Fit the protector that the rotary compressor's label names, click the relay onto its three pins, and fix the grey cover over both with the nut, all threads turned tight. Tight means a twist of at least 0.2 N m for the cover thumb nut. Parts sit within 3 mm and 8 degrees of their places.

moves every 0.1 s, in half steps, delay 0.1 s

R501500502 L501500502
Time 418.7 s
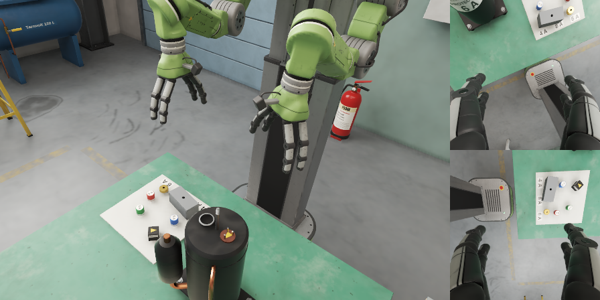C538 R475610431507600493435500424126t518426647i518574647m482574647r482426647e505570501 L535610392489599500457495590126t518574647i518426647m482426647r482574647e588576447

B501504500
B502514500
B505527500
B507540500
L510502490 B509550500
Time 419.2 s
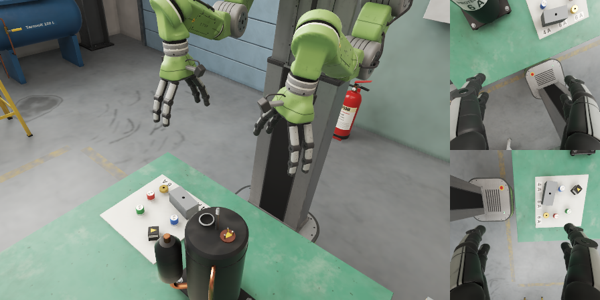C538 R480610425507599493435499424126t518426647i518574647m482574647r482426647e511570493 L540610386489599500457496590126t518574647i518426647m482426647r482574647e594576440

B509556500
B510557500
B509554500
B508548500
B506538500
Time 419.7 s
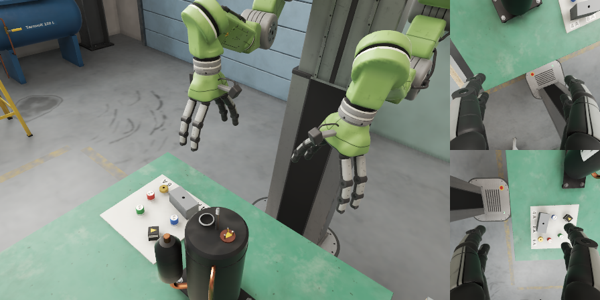C538 R500610401507600494435500424126t518426647i518574647m482574647r482426647e529570472 L560610362489599501457495590126t518574647i518426647m482426647r482574647e612576418

B504526500
hold
hold
hold
hold
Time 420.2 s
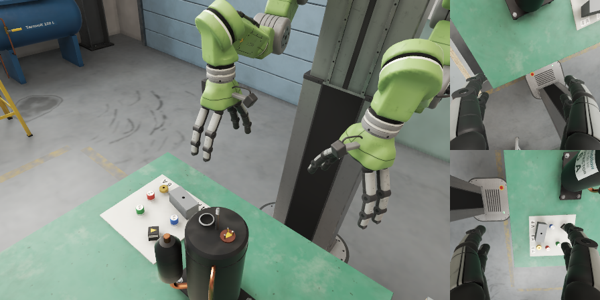C538 R503610398507600493435500424126t518426647i518574647m482574647r482426647e533570467 L563610359489599500457495590126t518574647i518426647m482426647r482574647e616576413

hold
hold
hold
hold
hold
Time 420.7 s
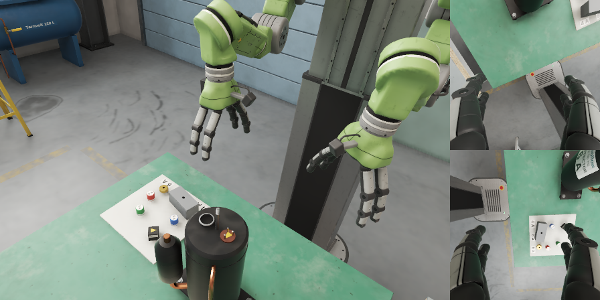C538 R504610397507600494435500424126t518426647i518574647m482574647r482426647e533570467 L563610358489599500457495590126t518574647i518426647m482426647r482574647e616576413

hold
R483508493496488505500t500502500i500498500m500498500r500502500
R465518478493474510500t500508500i500492500m500492500r500508500
R451528466484456519500t500512500i500488500m500488500r500512500
R446536462480444527500t500511500i500489500m500489500r500511500
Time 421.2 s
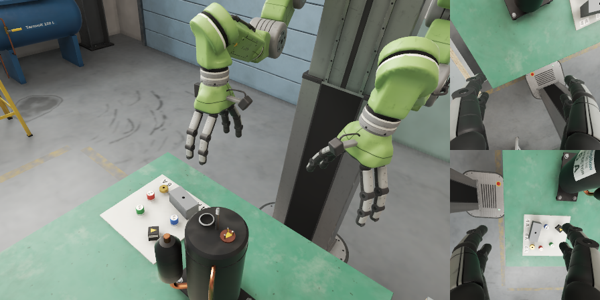C538 R497614393502599489449491414116t518434647i518566647m482566647r482434647e532575464 L563610358489599500457495590126t518574647i518426647m482426647r482574647e616576413

R446540465477438534500t500508499i500489499m500490499r500511499
R449540470478438538500t500506500i500489500m500489500r500511500
R453540472485436540500t500505500i500489500m500489500r500511500
R454544474492434540500t500506500i500488500m500488500r500512500
R455550471502434538500t500507500i500489500m500489500r500511500
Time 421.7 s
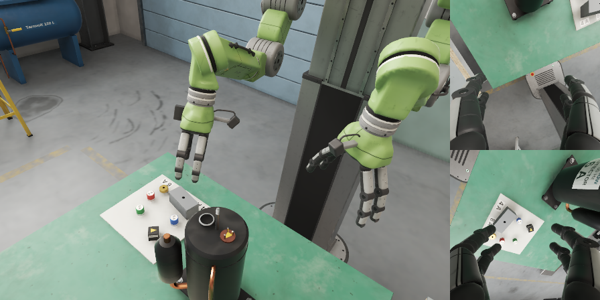C538 R483624384483594471508472404087t518445647i518549647m482549647r482451647e532587466 L563610358489599500457495590126t518574647i518426647m482426647r482574647e616576413

R457556472511436536500t500508500i500489500m500489500r500511500
R463562472517438534500t500509500i500488500m500488500r500512500
R469568478518440532500t500509500i500488500m500488500r500512500
R477566485514450527500t500509500i500488500m500488500r500512500
R487560492509462523500t500510500i500495500m500494500r500505500
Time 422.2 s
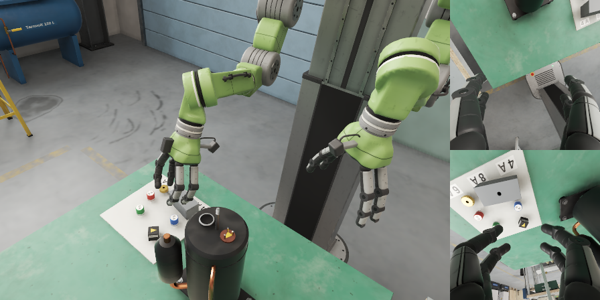C538 R474640378473592472561493421057t518459647i518531647m482532647r482469647e530592462 L563610358489599500457495590126t518574647i518426647m482426647r482574647e616576413

R495544496503476515500t500512500i500494500m500494500r500506500
R500530500501486509500t500512500m500496500
R501516502t500504499i500492498m500492498r500508498
R501510502t500516495i500474491m500474491r500526491
Rt500502500i500498500m500498500r500502500
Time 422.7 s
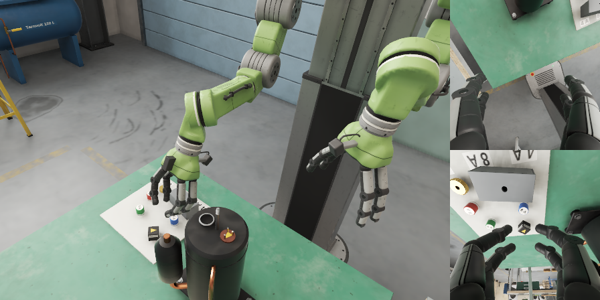C538 R473648377470591470570500429028t518474645i518519645m482518645r482481645e530593462 L563610358489599500457495590126t518574647i518426647m482426647r482574647e616576413

R501500502t500513497i500487496m500487496r500513496
Rt500496502i500513504m500513504r500487504
hold
Rt500493502
Rt500497501
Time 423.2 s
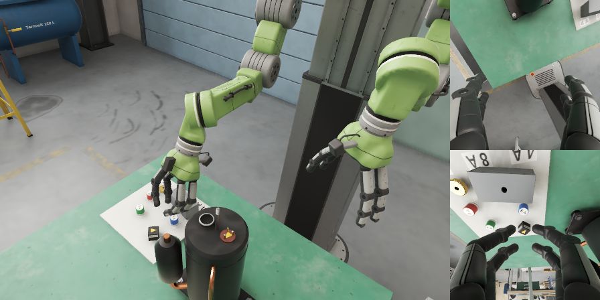C538 R473648377470591470570500429031t518476646i518523646m482523646r482477646e530593463 L563610358489599500457495590126t518574647i518426647m482426647r482574647e616576413

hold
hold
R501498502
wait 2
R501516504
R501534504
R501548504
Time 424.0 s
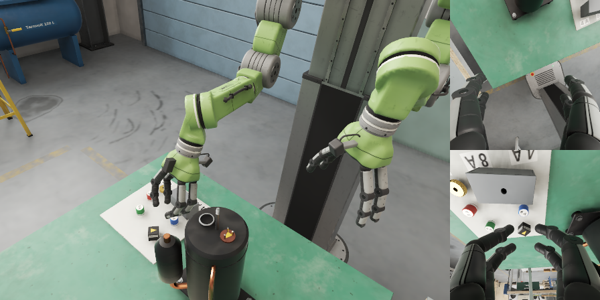C538 R473652378470591470570500429034t518475647i518524647m482524647r482476647e531594463 L563610358489599500457495590126t518574647i518426647m482426647r482574647e616576413

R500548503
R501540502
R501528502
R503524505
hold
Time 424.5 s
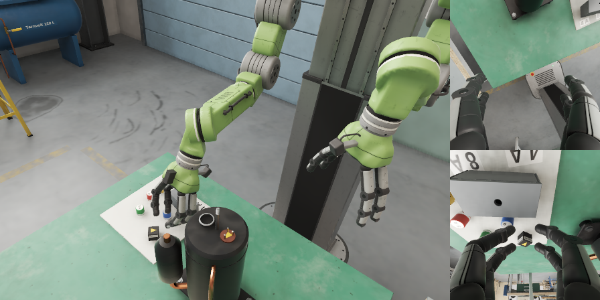C538 R472658377469590470570501429030t517478645i518524647m482524647r482476647e530594462 L564610358489599500457495590126t518574647i518426647m482426647r482574647e616576413

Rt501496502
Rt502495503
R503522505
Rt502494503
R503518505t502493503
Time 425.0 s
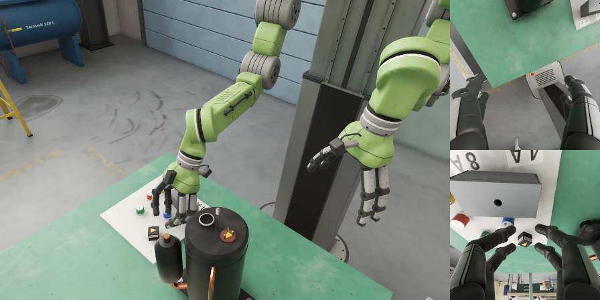C538 R472658377469590471570501429031t518478645i518524647m482524647r482476647e530594462 L564610358489599500457495590126t518574647i518426647m482426647r482574647e616576413

R503498508t502493503
R501474509t502493503
R499448506
R500430503t500501500
R502442503t499503499
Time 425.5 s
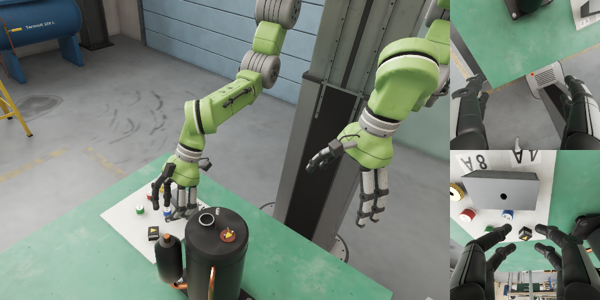C538 R472649378470591470570500429037t520471648i518524647m482524647r482476647e531594463 L563610358489599500457495590126t518574647i518426647m482426647r482574647e616576413

R502462503t499504498
R501482502
R500492500500500497500
hold
hold
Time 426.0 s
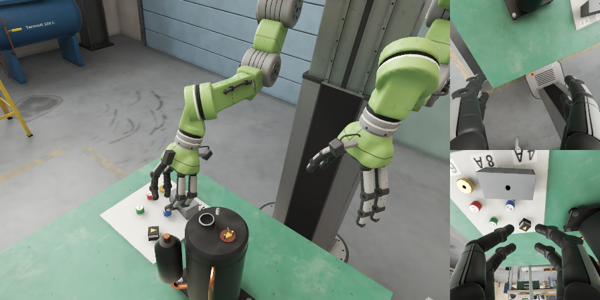C538 R473644378471591470570499429033t519475646i518524647m482524647r482476647e530593463 L563610358489599500457495590126t518574647i518426647m482426647r482574647e616576413

hold
hold
R489494515498504501500
R477492529498510501500
R473504531500512503500
R477520526500512503500
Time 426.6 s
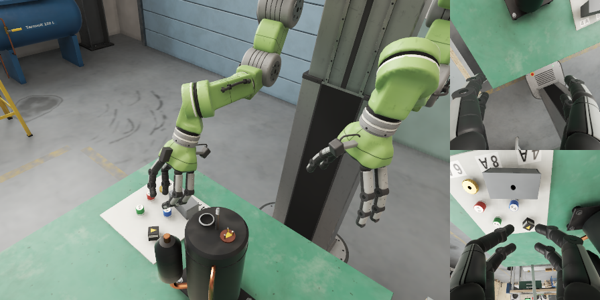C538 R470643382469591471567499426033t519475646i518524647m482524647r482476647e531593464 L563610358489599500457495590126t518574647i518426647m482426647r482574647e616576413

R486526518
R494520509500504500500
R500512503
R503506500
hold
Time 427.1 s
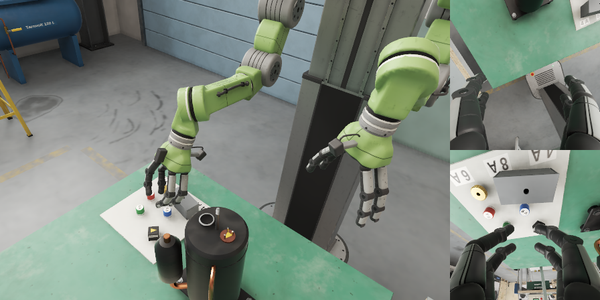C538 R467648385468591473563499423033t519475646i518524647m482524647r482476647e531593465 L563610358489599500457495590126t518574647i518426647m482426647r482574647e616576413

R501500502
hold
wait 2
R500516500
R500532500501500502500
R500544500
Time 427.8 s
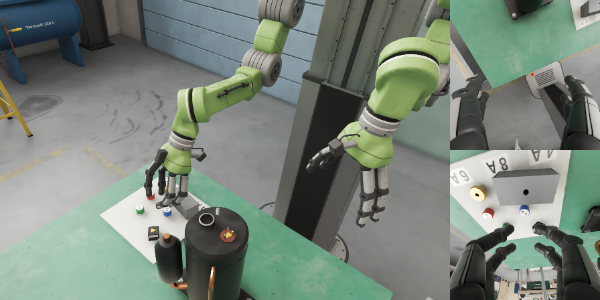C538 R467652385467591473563500423033t519475646i518524647m482524647r482476647e531594465 L563610358489599500457495590126t518574647i518426647m482426647r482574647e616576413

R500546500
R501540502
R501526502
R501514502
R501506502
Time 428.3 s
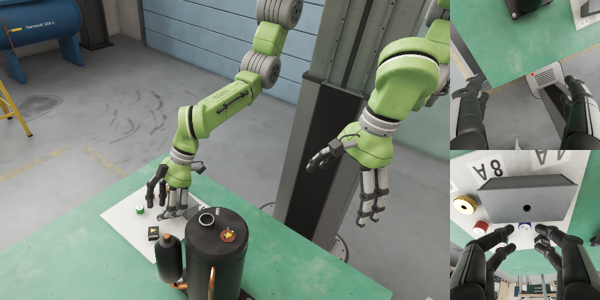C538 R467660384467590473563500423033t519475646i518524647m482524647r482476647e531595464 L563610358489599500457495590126t518574647i518426647m482426647r482574647e616576413

hold
hold
hold
R501500502t500505500i500495500m500495500r500505500
Rt500511500i500489500m500489500r500511500
Rt500511500i500488500m500488500r500512500
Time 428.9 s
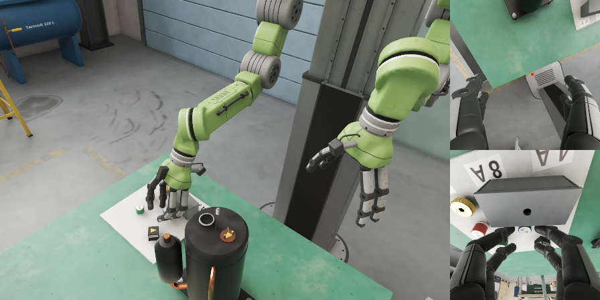C538 R467661384467590473563500423024t519480646i518520647m482520647r482480647e531595464 L563610358489599500457495590126t518574647i518426647m482426647r482574647e616576413

Rt500502500i500496499m500496499r500504499
R501500502t500504498i500491497m500493497r500507497
R501496502t500509495i500485493m500489494r500511494
R501476502t500511495i500485493m500488494r500512494
R502450499t500512495i500484493m500490496r500510496
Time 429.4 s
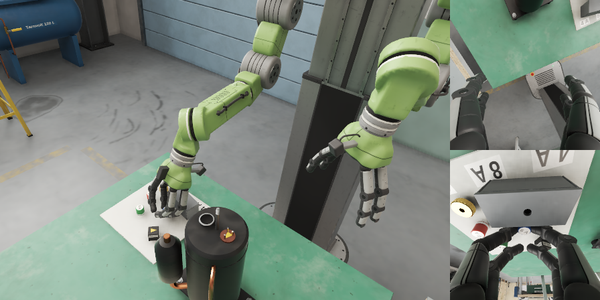C538 R467660385467590473563500423016t519483646i518516646m482507642r482493642e531595465 L563610358489599500457495590126t518574647i518426647m482426647r482574647e616576413

R504420495500506500500i500485494
R507400490502512499500
R513388481500518497500e486486473
R519388469500520497500e482486461
R524392458502524499500
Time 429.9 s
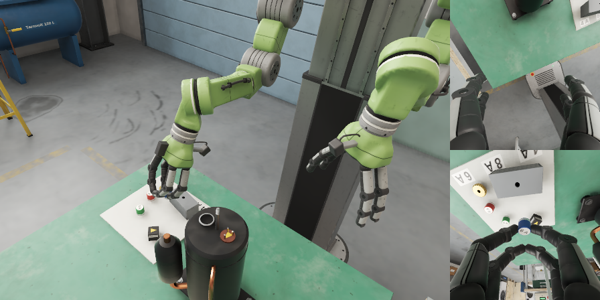C538 R469635381465591477555500416016t519483646i518516646m482506642r482494642e529592461 L563610358489599500457495590126t518574647i518426647m482426647r482574647e616576413

R528396450502526499500
R532402442502526499500
R535406436502526499500
R540412432502526499500
R542414428500526500500
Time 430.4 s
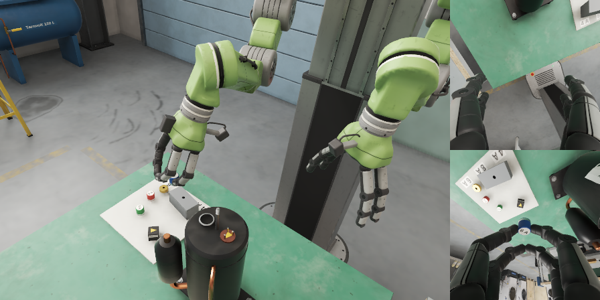C538 R477611366461591486534501406016t519483646i518516646m482506642r482494642e525582442 L563610358489599500457495590126t518574647i518426647m482426647r482574647e616576413

R545420426500524500500
R547424422498524501500
R546434423498522501500
R545442426498518501500
R539454435497514500500
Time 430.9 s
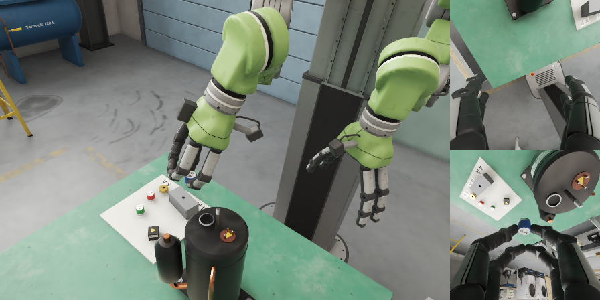C538 R488593346458591495515501401016t519483646i518516646m482506642r482494642e526566420 L563610358489599500457495590126t518574647i518426647m482426647r482574647e616576413

R533466447497510500500
R523482464498506501500
R514494478
R506502491
R502502499499500498500
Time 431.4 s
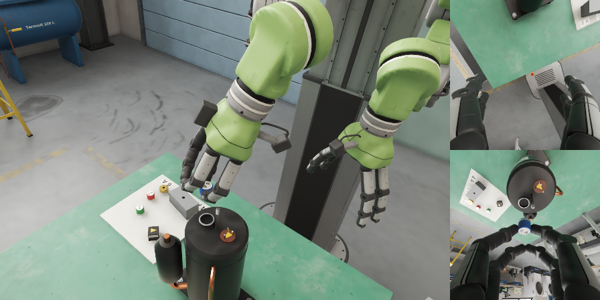C538 R493589336457590496509500400016t519483646i518516646m482506642r482494642e528558411 L563610358489599500457495590126t518574647i518426647m482426647r482574647e616576413

hold
hold
R500500503
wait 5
R499498506
hold
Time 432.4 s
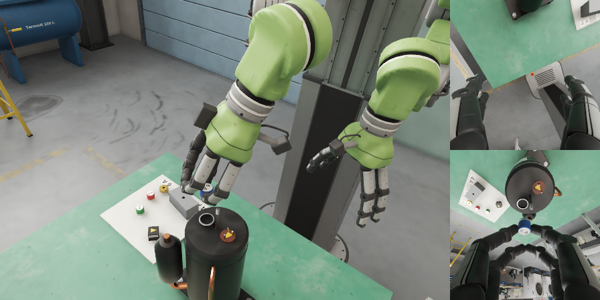C538 R493590336458591496509500400016t519483646i518516646m482506642r482494642e528558411 L563610358489599500457495590126t518574647i518426647m482426647r482574647e616576413

hold
hold
R501500504
R502504506
R503516508
R501530509
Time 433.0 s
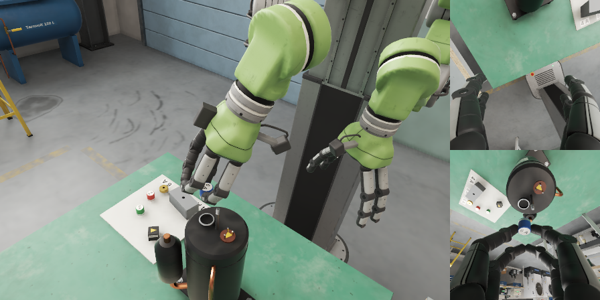C538 R493590337458591496509500400016t519483646i518516646m482506642r482494642e528560412 L563610358489599500457495590126t518574647i518426647m482426647r482574647e616576413

R500544507
R501552504e500534507 Le499498498
R500544503e501528504 Le499496498
R500532503
R500518503498500501500
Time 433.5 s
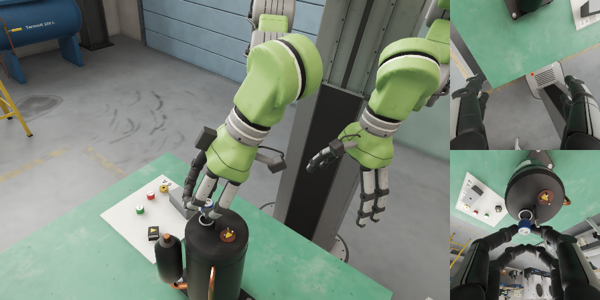C538 R494601338458591496509500400016t519483646i518516646m482506642r482494642e528566414 L563610358489599500457495590126t518574647i518426647m482426647r482574647e616575413

R500514503
R501510502
R500510503
R500510503
R500510503
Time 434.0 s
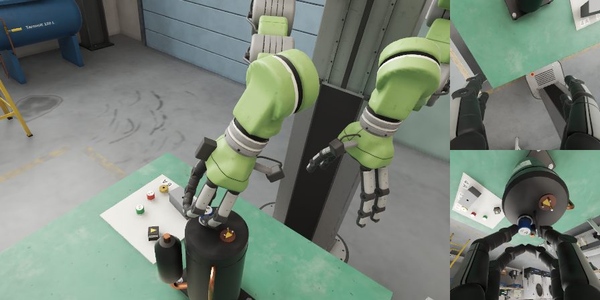C538 R494605338457590496509500400016t519484645i518516646m482506642r482494642e528567415 L563610358489599500457495590126t518574647i518426647m482426647r482574647e616575413

R500510503
hold
hold
R501498504
hold
hold
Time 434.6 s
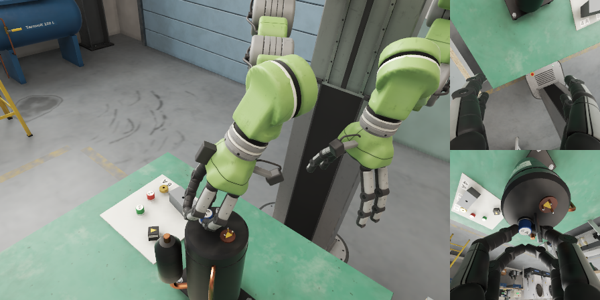C538 R494606338457590496509500400016t519484645i518516646m482506642r482494642e528568415 L563610358489599500457495590126t518574647i518426647m482426647r482574647e616575413

Rt500508497i500488496m500496498r500504498
R500496503t500503499i500496499m500499499r500501499
Rt500499500i500501500m500501500r500499500
Rt500499500i500501500m500501500r500499500
Rt500498500i500501500m500502500r500498500
Rt500498500i500502500m500502500r500498500
Rt500494500i500506500m500508501r500492501
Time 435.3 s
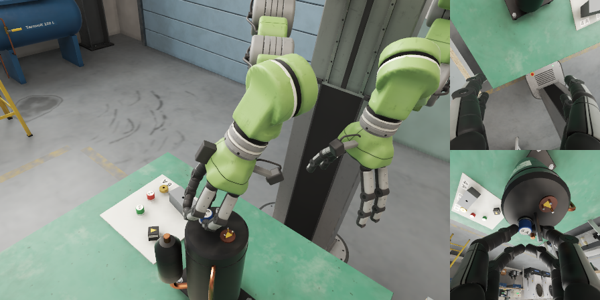C538 R493606338457590496509500400021t519482646i518519647m482508643r482492643e528567415 L563610358489599500457495590126t518574647i518426647m482426647r482574647e616575413

R500494503t500491501i500509500m500515503r500485503
R501476504t500493501i500507500m500515503r500485503
R499456506m500512502r500488502
R489440515496506498500m500507501r500493501
R475442530491516494500m500504501r500496501
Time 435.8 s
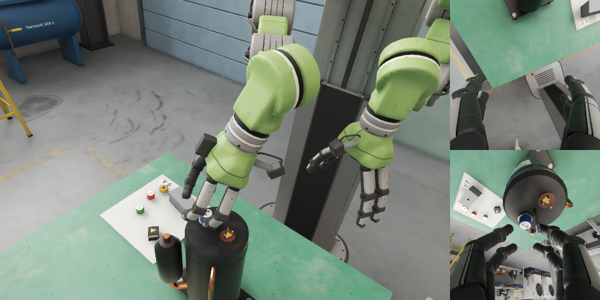C538 R493600338458590496509499400038t519473647i518527647m482525646r482475646e528565415 L563610358489599500457495590126t518574647i518426647m482426647r482574647e616575413

R457482553478530486500
R443528571466542480500
R439556576457548474500
R441560569453550472500
R447564563458552469500
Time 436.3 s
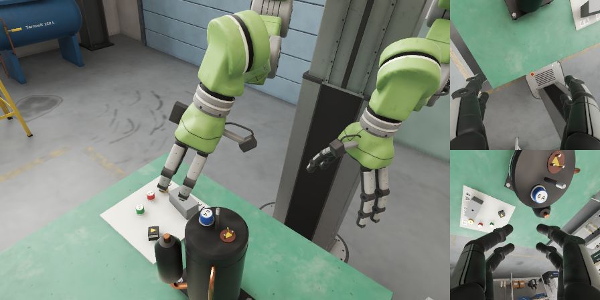C538 R482602352469593483476474406038t519473647i518527647m482527646r482473646e522574434 L563610358489599500457495590126t518574647i518426647m482426647r482574647e616575413

R452568559463554465500
R455572554480560465500
R457578550497564465500
R458584545514564468500
R462588540523564471500
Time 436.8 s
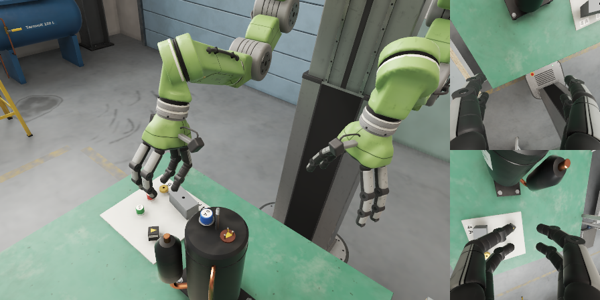C538 R470621366485596476425473439038t519473647i518527647m482527646r482473646e518579444 L563610358489599500457495590126t518574647i518426647m482426647r482574647e616575413

R467590533527560476500
R475590527523556481500
R482580520515544487500
R491566514509532491500
R496546508502518496500
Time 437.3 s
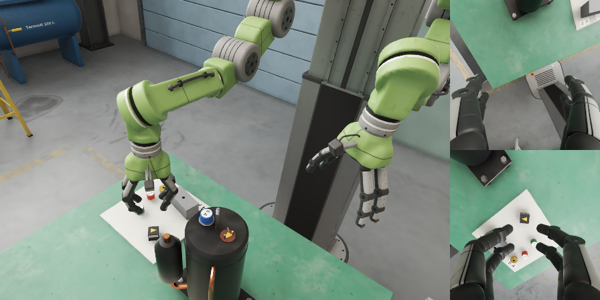C538 R463644373498600499402498479038t519473647i518527647m482527646r482473646e510577436 L563610358489599500457495590126t518574647i518426647m482426647r482574647e616575413

R501530504500510500500
R501514502
R501508502500500500500
hold
hold
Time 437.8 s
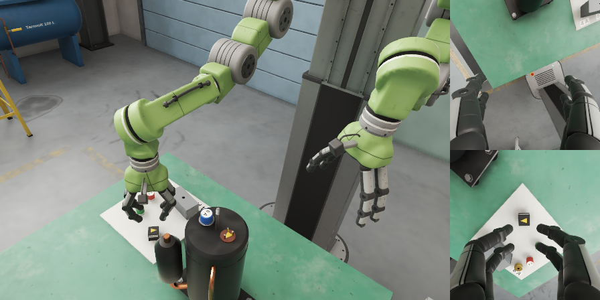C538 R463650374500600500401500485038t519473647i518527647m482527646r482473646e509578435 L563610358489599500457495590126t518574647i518426647m482426647r482574647e616575413

hold
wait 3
R503498500
hold
hold
hold
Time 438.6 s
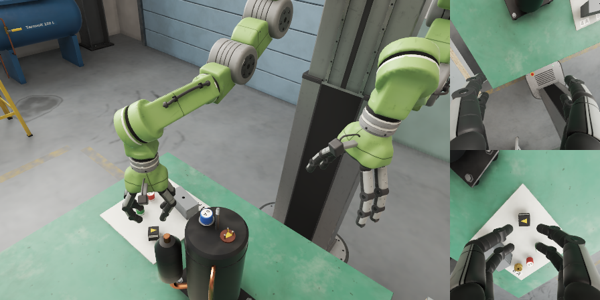C538 R463650374500600500401500485038t519473647i518527647m482527646r482473646e509578435 L563610358489599500457495590126t518574647i518426647m482426647r482574647e616575413

R503516500
R503534500500502500500
R503546500
R500546500
R501540502
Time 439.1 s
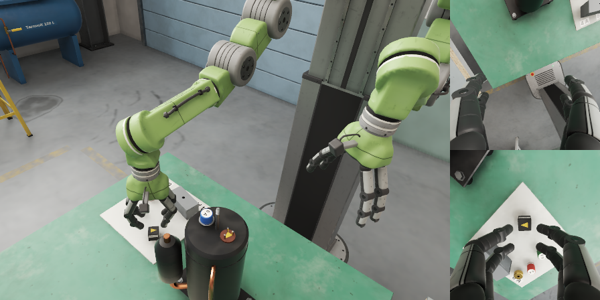C538 R463658374500600500401500486038t519473647i518527647m482527646r482473646e508579434 L563610358489599500457495590126t518574647i518426647m482426647r482574647e616575413

R501526502
R501514502
hold
R501500502
hold
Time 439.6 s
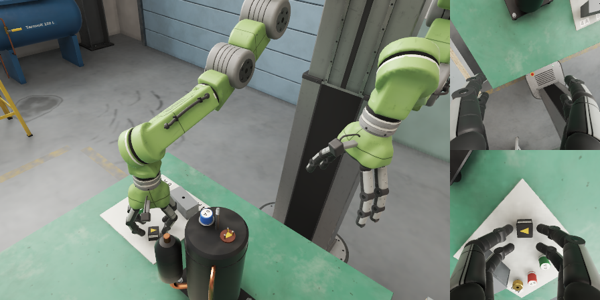C538 R463662374500600500401500486038t519473647i518527647m482527646r482473646e508580434 L563610358489599500457495590126t518574647i518426647m482426647r482574647e616575413

hold
R501500502t500506500i500494500m500495500r500505500
R501502502t500512500i500489500m500489500r500511500
Rt500513500i500488500m500488500r500512500
Rt500506500i500489500m500488500r500512500
Rt500507497i500489496m500492497r500508497
R501496502t500522488i500468483m500474485r500526485
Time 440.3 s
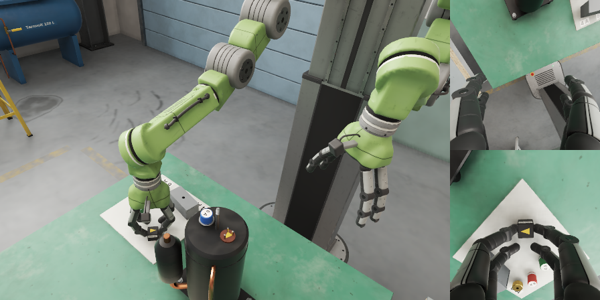C538 R463663374500600500401500486022t519482648i518520648m482514647r482486647e508580434 L563610358489599500457495590126t518574647i518426647m482426647r482574647e616575413

R501474502t500535478i500454467m500461471r500539471
R501446502500492500500t499538475i500450462m500464471r500536471
R503416498499464498500t499538475i500449462m500465473r500535473
R506396495500432500500t500538476m500466474r500534474
R513392491500412500500
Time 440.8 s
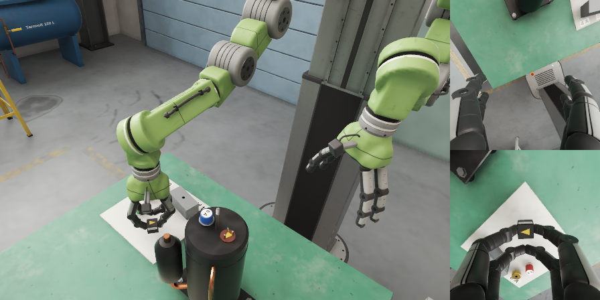C538 R463650373500600499405500470019t518484646i518519646m482505640r482495640e510578436 L563610358489599500457495590126t518574647i518426647m482426647r482574647e616575413

R518400487502406499500
R519410482502404499500
R521416478502404499500
R525422477502404499500
R529426475500406500500
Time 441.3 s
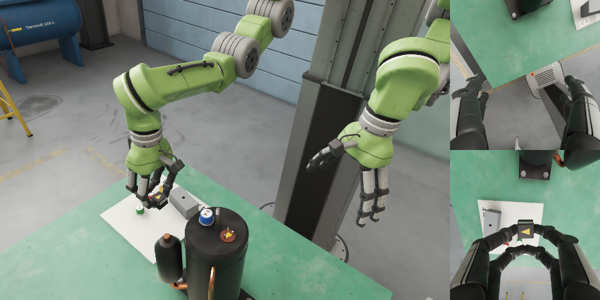C538 R468627369500600499457500410019t519484646i518519646m482505640r482495640e511572433 L563610358489599500457495590126t518574647i518426647m482426647r482574647e616575413

R532432472500406500500
R532436469500406500500
R534440468502406499500
R535442467500406500500
R537444466500406500500
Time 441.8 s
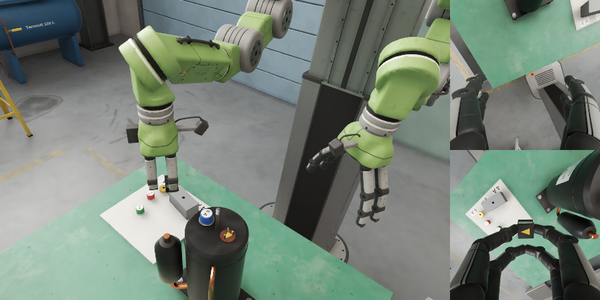C538 R476610361500600500539500408019t519484646i518519646m482505640r482495640e512565426 L563610358489599500457495590126t518574647i518426647m482426647r482574647e616575413

R540448464500406500500
R544450461500406500500e508458467
R545452460500408500500e511452467 Le499506498
R547454456500408500500e514448468 Le498510497
R551458454500406500500
